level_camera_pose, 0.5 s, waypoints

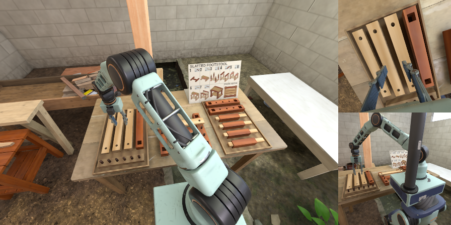R -305 638 478, 0 100 0, 100 0 8, 53. Base. Camera 1457, 0 75 66, 100 0 0
R424660370500600500600500508053 B500500500

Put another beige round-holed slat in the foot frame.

R417664369500600500599500515053
